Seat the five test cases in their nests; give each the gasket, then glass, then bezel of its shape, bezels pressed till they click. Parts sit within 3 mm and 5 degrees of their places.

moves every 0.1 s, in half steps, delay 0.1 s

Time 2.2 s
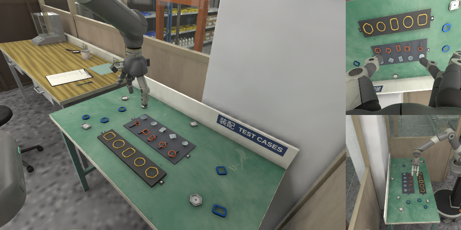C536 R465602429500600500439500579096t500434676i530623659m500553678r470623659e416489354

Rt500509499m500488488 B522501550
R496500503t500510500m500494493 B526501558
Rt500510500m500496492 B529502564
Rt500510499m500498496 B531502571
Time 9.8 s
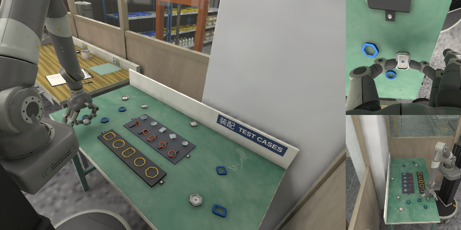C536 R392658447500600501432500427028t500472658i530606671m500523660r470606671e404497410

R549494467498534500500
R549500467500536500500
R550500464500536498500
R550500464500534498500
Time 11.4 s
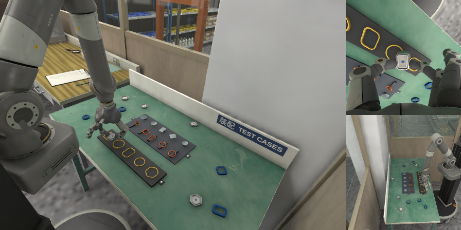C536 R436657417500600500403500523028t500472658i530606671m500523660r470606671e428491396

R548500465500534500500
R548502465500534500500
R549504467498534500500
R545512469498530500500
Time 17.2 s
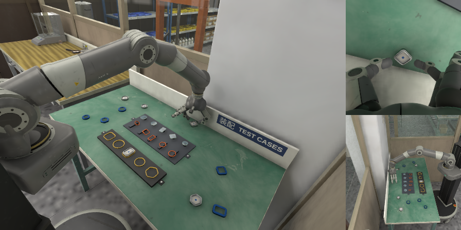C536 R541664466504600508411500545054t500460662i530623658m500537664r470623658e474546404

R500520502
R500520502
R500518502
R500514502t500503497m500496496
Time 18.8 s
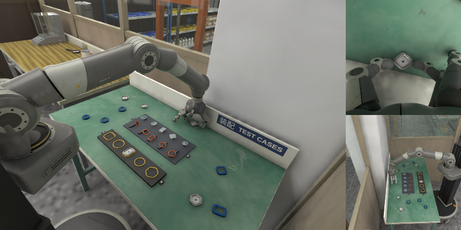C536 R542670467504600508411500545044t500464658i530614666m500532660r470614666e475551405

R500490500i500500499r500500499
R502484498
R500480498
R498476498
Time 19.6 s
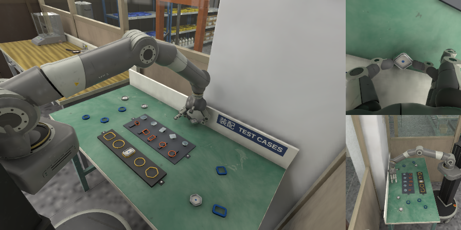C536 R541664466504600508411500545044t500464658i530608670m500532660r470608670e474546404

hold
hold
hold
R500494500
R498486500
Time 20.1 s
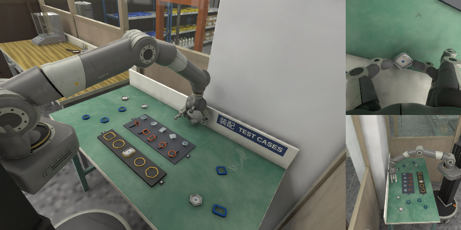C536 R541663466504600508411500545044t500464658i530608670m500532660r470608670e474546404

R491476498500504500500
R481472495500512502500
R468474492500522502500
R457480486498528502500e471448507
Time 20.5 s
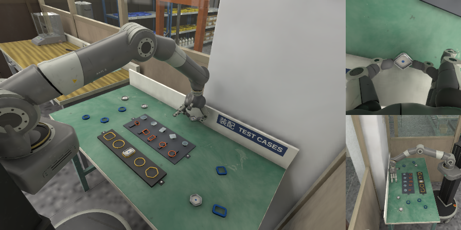C536 R539659466504600508414499551044t500464658i530608670m500532660r470608670e473541403

R448488483499532504500e465450510
R444496484499536504500e467456510
R444500482498536502500e469460508
R444500482498536502500
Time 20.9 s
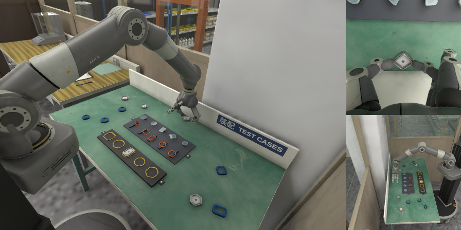C536 R527657462504600507430498571044t500464658i530608670m500532660r470608670e466529405

R442500484499536504500
R444498484497536505500
R444500482496536503500
R444500482498536502500
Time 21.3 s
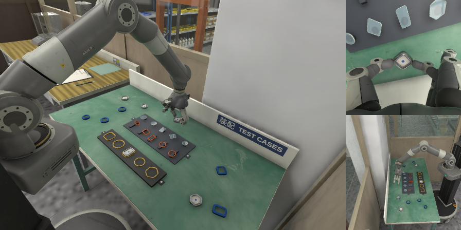C536 R513657457503600504456498590044t500464658i530608670m500532660r470608670e456520407

R442498484498534502500
R444498482498536502500i500506496m500496498r500506496
R444500484498536502500
R444500484498536502500
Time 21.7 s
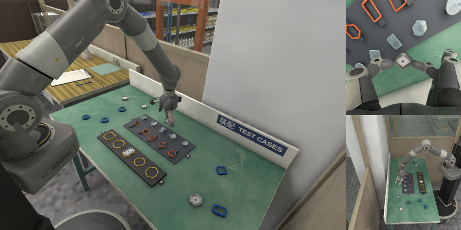C536 R502657454503600503480498598044t500464658i530610669m500532660r470609669e450515408

R442500482498536502500
R444500484498536502500
R444500484496536503500
R444500484496534501500
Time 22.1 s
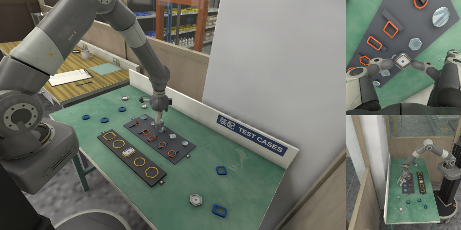C536 R489657450502600501509498600044t500464658i530614666m500531660r470613667e442510410

R444500482498534500500
R442498482498536500500
R444498482498536500500
R444500484498536500500e453488511
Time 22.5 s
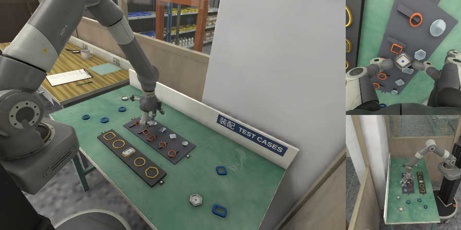C536 R475657445502600499539500592044t500464658i530614666m500531660r470613667e430505412

R444500484498536500500e453490509
R444500484498536500500e454490506
R444500482498536500500
R444500484498536500500
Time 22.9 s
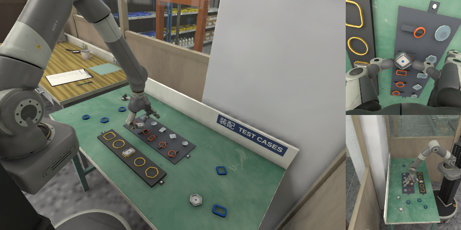C536 R462657441502600498564501577044t500464658i530614666m500531660r470613667e419503413

R444500484498536500500
R442500482498536500500
R444500482498536500500
R444500482498536498500
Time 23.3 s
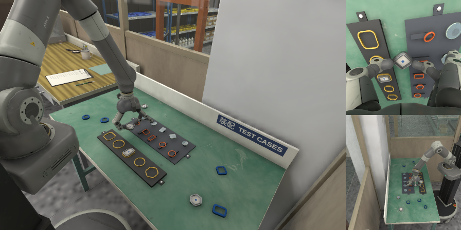C536 R451657438501600496581501559044t500464658i530614666m500531660r470613667e412501413

R444500484498536498500
R442500484498534500500
R444500484498534500500
R446504481498536498500
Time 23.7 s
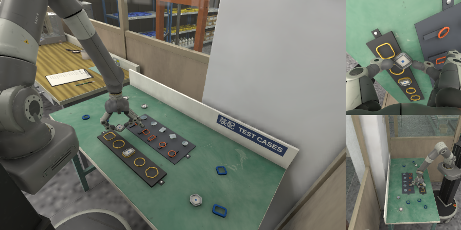C536 R437657433501600494595501531044t500464658i530614666m500531660r470613667e399499413

R450514485498532498500
R457522488498526498500
R470526489498520500500
R483524495500512500500
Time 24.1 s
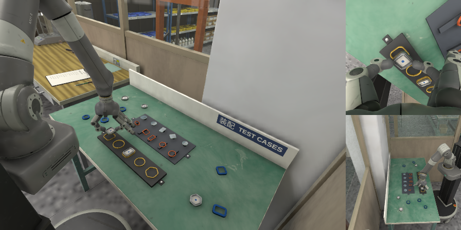C536 R428660430501600493599500511044t500464658i530614666m500531660r470613667e393501414

R493514497500504500500
R498504500
hold
hold
R500508498508502501500
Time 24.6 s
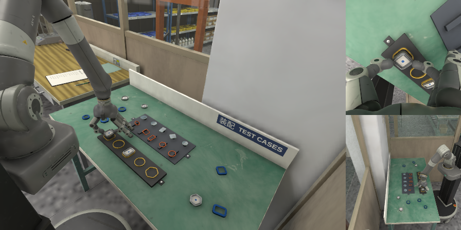C536 R427663430501600493600500508044t500464658i530614666m500531660r470613667e393503416

R499512496514504501500
R503512495
R504514497504502499500t500501500m500497499
R498512500502500500500m500499500
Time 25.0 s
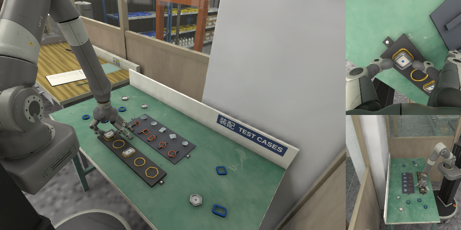C536 R427666430500600499600500506044t500464658i530614666m500531660r470613666e404502415

R500506498t500499501m500501500
Rt500498503m500503500
Rt500498504m500503502
Rm500504503
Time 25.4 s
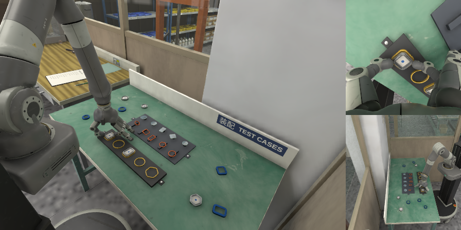C536 R427667429500600500600500506046t500463659i530614666m500532660r470613666e406502415

Rt500499501i500503498m500503504r500503498
Rt500499500
hold
Rt500499499
R500492500
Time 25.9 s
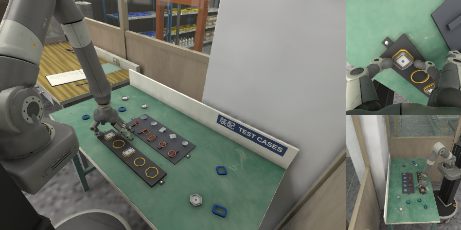C536 R427667429500600500600500506050t500463660i530615665m500536664r470614666e406502415

R498482502
R499468514t500499501i500505496r500505496
R500460533t500500499i500510491r500510491
R500464557i500505495m500499498r500506495
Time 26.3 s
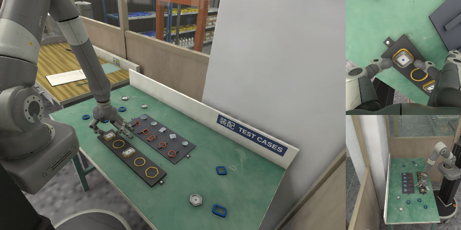C536 R427663431500600500600500506051t500462660i530615665m500536664r470615665e401500413

R500472577t500500499i500505496r500505496
R500486589500498500500i500503497r500505496e451526521
R499496596i500503497e463538531
R500500600500498500500i500505496r500504497
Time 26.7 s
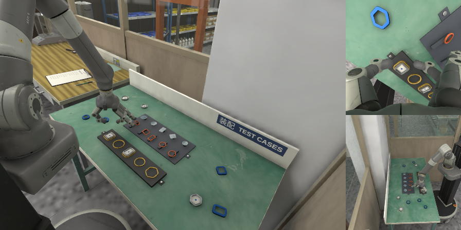C536 R426657446500600500600500506050t500462659i530619662m500535662r470621660e389502414

R502500599i500507494
R502500597
R500500598502498500500
R500500598
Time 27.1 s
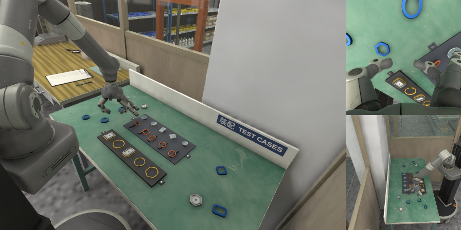C536 R426657469500600499600500507051t500462659i530623659m500535662r470624657e384512422

R500500598502498500500
R500500598
R500500598502498500500
R500500598
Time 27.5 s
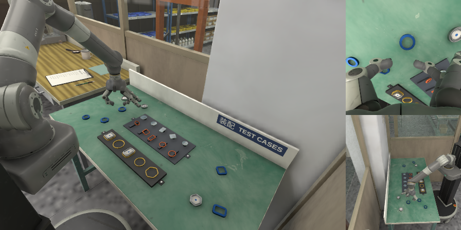C536 R426657491500600499600500509051t500462659i530625657m500535662r470624657e384523429

R502500597
R499502596502498500500
R501506593
R500514587
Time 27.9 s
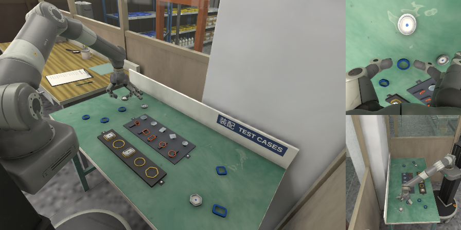C536 R426657512500600499600500510051t500462659i530625657m500535662r470625657e388538436

R502522577502498502500
R500528555
R500530535
R501520516
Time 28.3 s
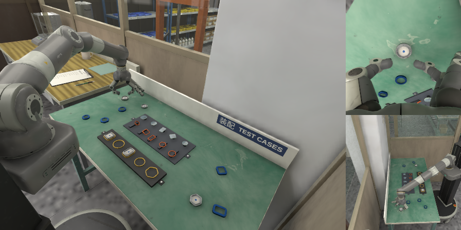C536 R425661529500600499599500511051t500462659i530625657m500535662r470625657e397557442

hold
hold
hold
R498506502
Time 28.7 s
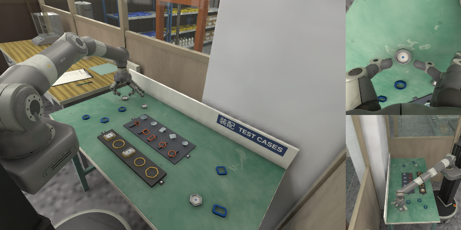C536 R426664531500600500599500511051t500462659i530625657m500535662r470625657e398561442

R498514502
R500520500
R500522500
R500518500
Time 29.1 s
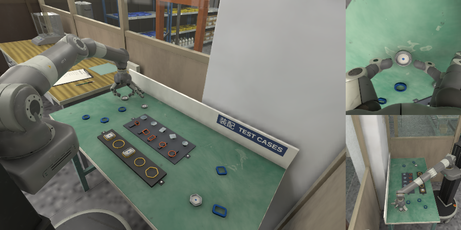C536 R425667531500600500599500511051t500462659i530625657m500535662r470625657e399563442

R500514500t500505498m500496498
R500508500t500506498m500495498
R502504500
Rm500495500
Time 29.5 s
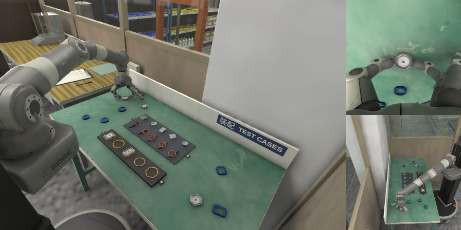C536 R425670531500600500599500511043t500465658i530625657m500532660r470625657e400566442

Rt500501500m500495500
Rt500504500m500499500
Rt500506499i500497502m500497498r500496504
Ri500494505r500493506
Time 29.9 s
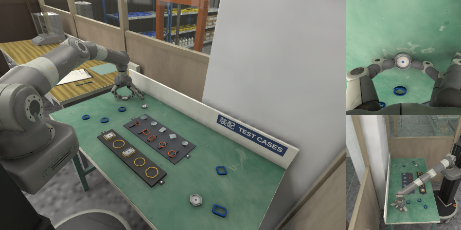C536 R425670531500600500599500511041t500467658i530625657m500530661r470624657e400566442

Ri500493506m500496498r500493506
Ri500492506r500493506
Ri500492506r500493505
R500500498i500493505
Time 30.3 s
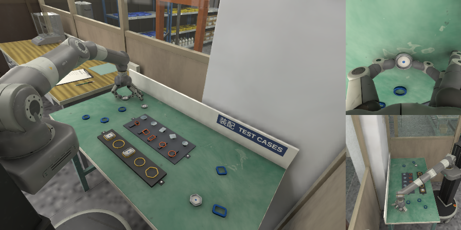C536 R425670531500600500599500511040t500468658i530616664m500531660r470617664e400566442

R500490498i500493505r500497502
R500476498i500494504r500496503
R502456487r500495503
R504446469r500496502e466428490
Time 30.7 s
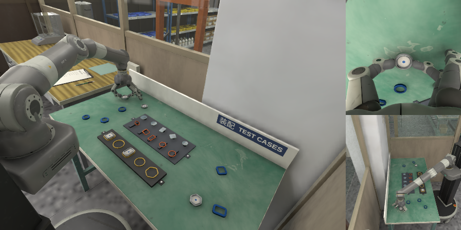C536 R426667530500600500599500511040t500468658i530608669m500531660r470611668e399563442

R506450446i500498501
R509464427i500498501r500497501
R511478415
R513492404
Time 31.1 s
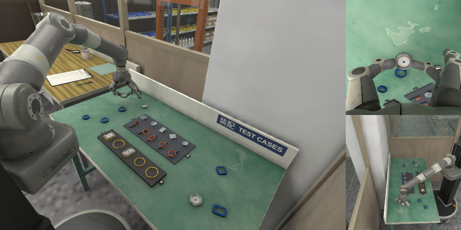C536 R428657515500600501599500511040t500468658i530606671m500531660r470605670e389539437

R514498398
R514500398
R512500398
R512500400
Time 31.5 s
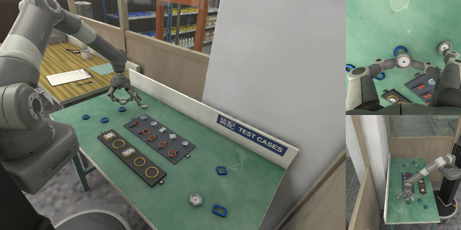C536 R430657495500600501599500511040t500468658i530606671m500531660r470605671e388527432

R514500400
R516500397
R514500400
R512498400
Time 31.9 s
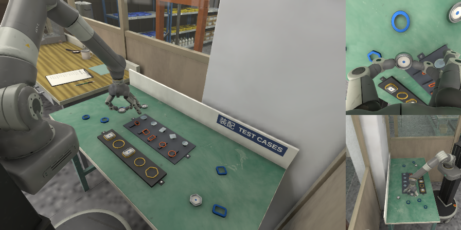C536 R434657472500600501599500511040t500468658i530606671m500531660r470605671e389514425

R514498400e515462471
R514500400
R512500400
R514500400
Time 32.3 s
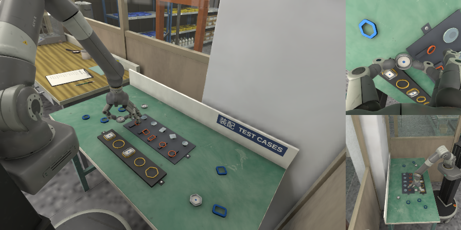C536 R437657450500600501599500511040t500468658i530606671m500531660r470605671e394505418

R514502400
R512504400
R512510408
R512520419
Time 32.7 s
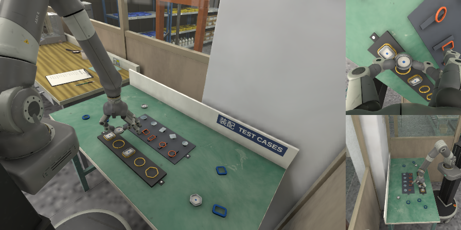C536 R440658425500600500599500511040t500468658i530606671m500531660r470605671e408496409

R510526441
R506526464
R501518484
R499506496
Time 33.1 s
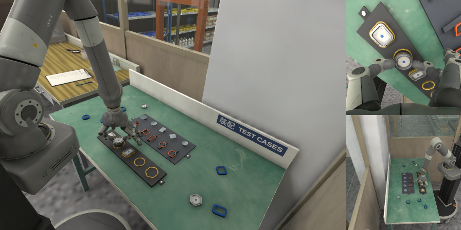C536 R442663416500600500599500511040t500468658i530606671m500531660r470605671e420497407

hold
R500500500
hold
R500500500
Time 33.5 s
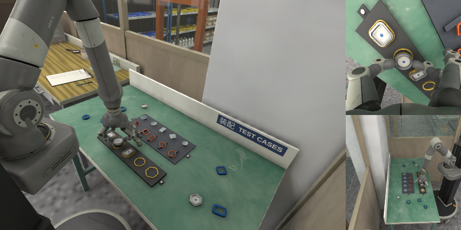C536 R442663416500600500599500511040t500468658i530606671m500531660r470605671e421498407

R498504500
R496510499
R498516498
R500516500m500496499
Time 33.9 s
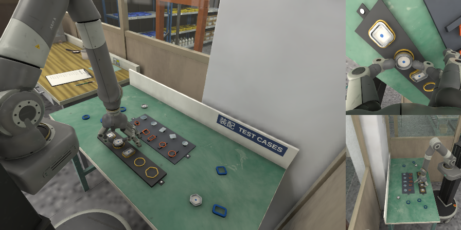C536 R441665416500600500599500511040t500468658i530606671m500531660r470605671e423498407

R500512500t500501500m500498500
R500506500t500499500m500501500
R500502500t500498500m500502500
Rt500496500m500504501
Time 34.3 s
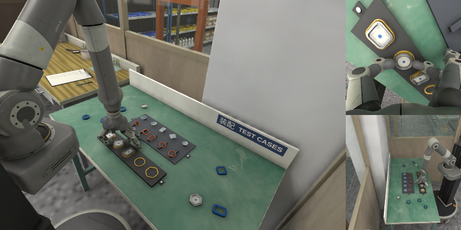C536 R441667416500600500599500511040t500468658i530606671m500532660r470605671e427500408

Rt500495501i500502499m500504502r500502499
Ri500510493m500502501r500511493
Ri500514490r500515490
Ri500513490r500514491
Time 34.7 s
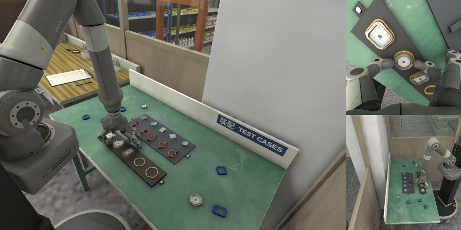C536 R441667416500600500599500511048t500464659i530610668m500535662r470610668e427500408

Rt500499500i500510493r500509493
R500494500i500506495r500505496
R500484500i500504497r500503497
R502470512r500503498
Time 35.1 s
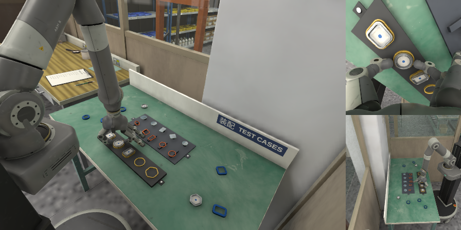C536 R441666416500600500599500511049t500463659i530623659m500535661r470622659e427500408

R507460529t500502499i500502499m500498499r500502498
R512462553i500499500m500497499r500501500
R518470574t500501499i500500499m500499499
R522484589t500502500i500499500m500496499r500499501
